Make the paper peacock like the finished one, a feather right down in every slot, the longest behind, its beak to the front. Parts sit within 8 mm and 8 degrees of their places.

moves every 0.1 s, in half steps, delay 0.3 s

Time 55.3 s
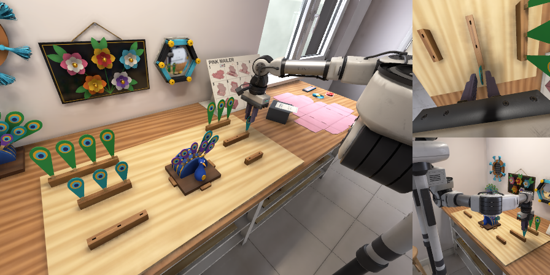C536 R558606428500600500441500581020e629531375

hold
R500500500500500500500
hold
hold
hold
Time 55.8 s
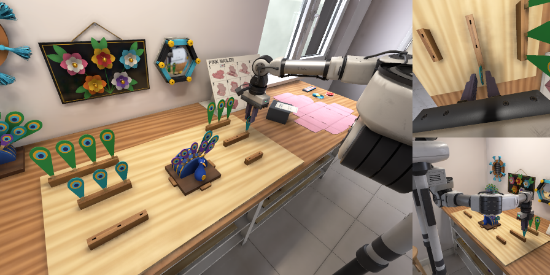C536 R558606429500600500441500581010e629530375

R500494500
R500468500
R496440495
R473434475499500502500
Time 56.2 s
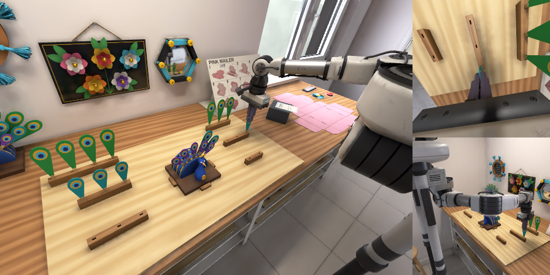C536 R558605429500600500441500581001e629530375

R449448452498500503500
R432464437497500505500
R427472434495500504500
R425480435495500504500
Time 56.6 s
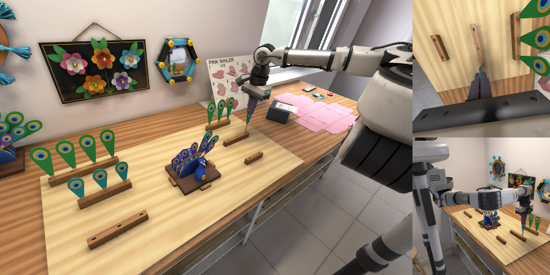C536 R553593424499600500441500581001e628524375

R424482437497500505500e472500521
R422486436496500507500
R422488436494500506500
R421490437494500506500
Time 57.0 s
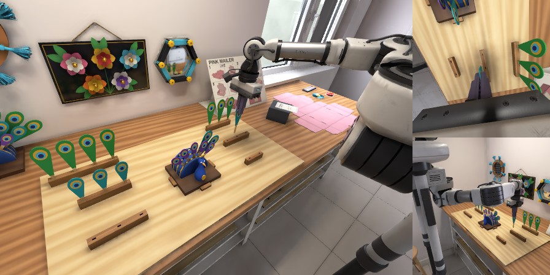C536 R538588410496600497441500581001e623522378

R420492439495500509500
R419492436495500509500
R422494436494500506500
R430494434494500506500
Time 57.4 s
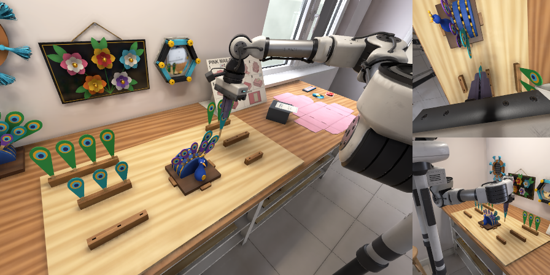C536 R521586397491599494442500581001e614522383

R439494434496500507500
R458496441
R475498451
R491500472
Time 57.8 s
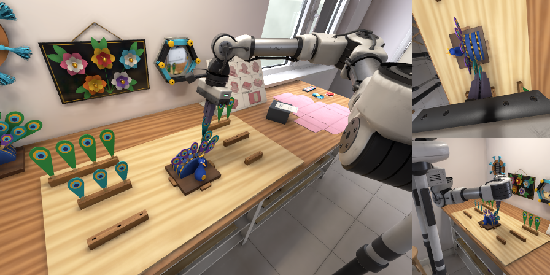C536 R505585381486599490442500581001e604522388

hold
R500500500
hold
hold
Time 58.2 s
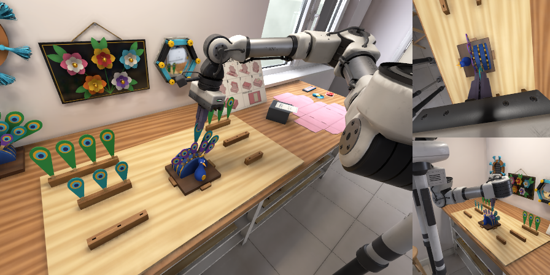C536 R503585376486599490442500581001e601521389

R497504501
R496510500
R495522497
R495530497
R495532497
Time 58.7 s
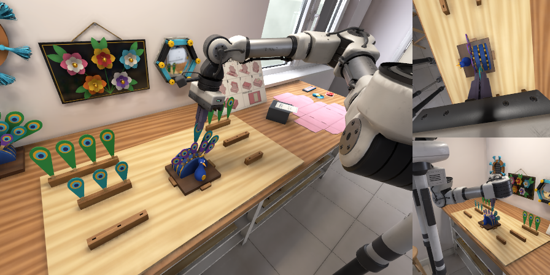C536 R502586376486599490442500581001e600521389

R498526496
R499516497
hold
hold
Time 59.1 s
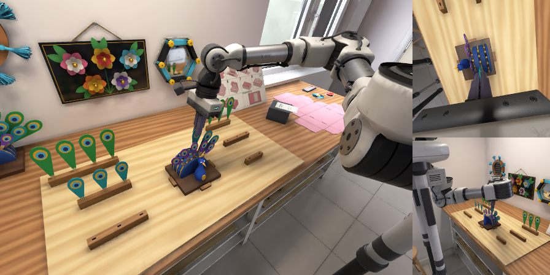C536 R501592375486599490442500581001e599524390

R498504499500500500519
hold
hold
hold
hold
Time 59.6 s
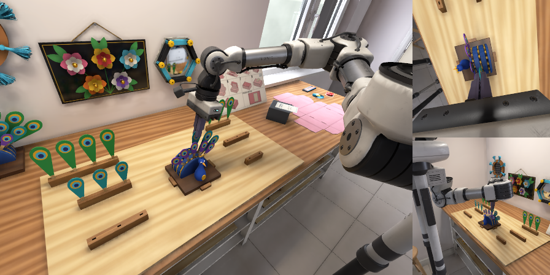C536 R501592375486599490442500581012e598524390

hold
R499484502
R497460501
R477450491
R446464473
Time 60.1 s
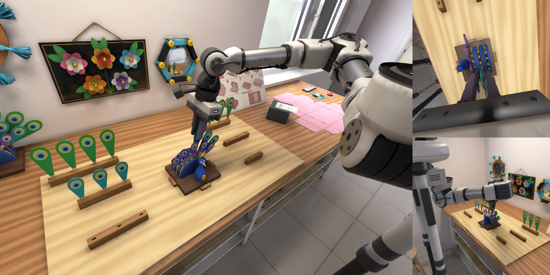C536 R501592375486599490442500581020e598524390

R418486459
R409500454
R408508455
R410514456499500502500
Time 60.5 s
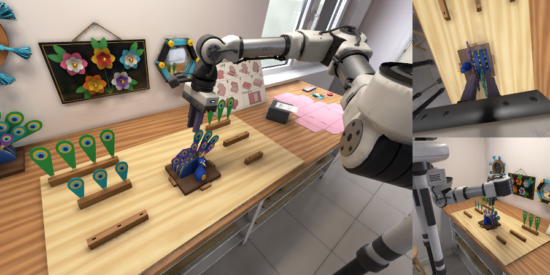C536 R494584372486599490442500581020e588520391

R412520456
R412526456
R414532457
R416536458
